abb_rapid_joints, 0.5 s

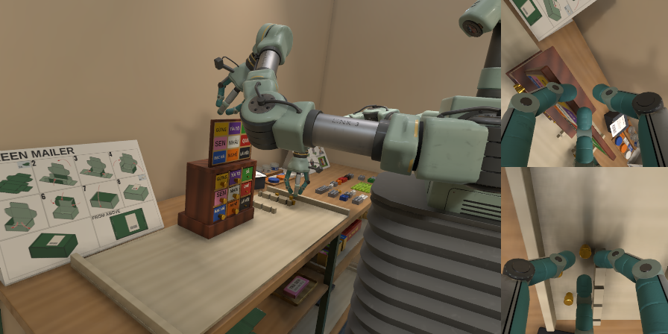R joints 91 54 -110 83 117 -85 1, 530 -401 68, 0 0 -100, 62 78 0, 24, tips 0 -20 146, 18 10 146, -18 10 147. L joints 87 4 -48 82 93 -137 -83, 653 -2 399, 64 -9 -76, 75 -12 65, 22, tips 0 19 147, 16 -9 147, -16 -10 146. Torso joints 376. Base. Camera 161 772 456, 43 -87 -24, -88 -47 9
T_ROB_R: MoveAbsJ [91.1,54.2,-109.7,82.6,117.5,-84.5,0.9], vmax, fine, tool0;
T_ROB_R: g_MoveTo 24.3;
T_ROB_R: Set_thumb [0.0,-20.1,146.5];
T_ROB_R: Set_index [17.5,10.0,146.2];
T_ROB_R: Set_middle [-17.6,9.8,146.7];
T_ROB_L: MoveAbsJ [87.4,3.6,-47.5,82.1,92.8,-136.6,-83.3], vmax, fine, tool0;
T_ROB_L: g_MoveTo 21.5;
T_ROB_L: Set_thumb [0.0,18.9,146.8];
T_ROB_L: Set_index [16.0,-9.1,146.7];
T_ROB_L: Set_middle [-16.4,-9.7,146.5];
Set_torso [375.5];
Set_base [0.0,0.0,0.0];

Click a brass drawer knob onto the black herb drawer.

T_ROB_R: MoveAbsJ [86.1,52.6,-109.1,80.0,113.9,-79.9,-1.3], vmax, fine, tool0;
T_ROB_R: g_MoveTo 12.3;
T_ROB_R: Set_thumb [0.0,-13.1,146.5];
T_ROB_R: Set_index [12.6,7.5,146.3];
T_ROB_R: Set_middle [-11.0,6.5,146.8];
T_ROB_L: MoveAbsJ [85.6,4.1,-48.1,83.6,91.5,-135.7,-83.3], vmax, fine, tool0;
T_ROB_L: g_MoveTo 21.8;
T_ROB_L: Set_thumb [0.0,18.7,146.9];
T_ROB_L: Set_index [16.3,-9.2,146.8];
T_ROB_L: Set_middle [-16.5,-9.9,146.3];
Set_base [-0.1,0.1,0.0];
